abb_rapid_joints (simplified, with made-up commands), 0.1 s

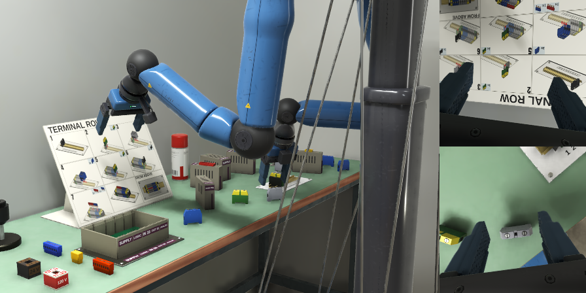R joints -29 -30 123 -17 -83 -119, 293 -171 65, 29 -17 -94, -51 -86 0, 62. L joints 9 -1 125 19 -86 -24, 531 216 248, 63 -23 -74, 34 94 0, 94. Torso joints 677. Base. Camera -564 1248 490, 59 -79 -20, -80 -60 0
T_ROB_R: MoveAbsJ [-29.5,-30.1,122.5,-17.4,-82.6,-119.4], v10, fine, tool0;
T_ROB_R: g_MoveTo 62.0;
T_ROB_L: MoveAbsJ [9.2,-0.9,124.8,19.0,-86.0,-24.0], v10, fine, tool0;
T_ROB_L: g_MoveTo 94.0;
Set_torso [677.0];
Set_base [0.0,0.0,0.0];

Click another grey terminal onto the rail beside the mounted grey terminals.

T_ROB_R: MoveAbsJ [-29.0,-29.6,118.8,-17.6,-79.6,-118.2], v150, fine, tool0;
T_ROB_L: MoveAbsJ [9.2,-0.9,124.8,18.9,-86.0,-24.0], v10, fine, tool0;
Set_base [-0.2,0.0,0.0];
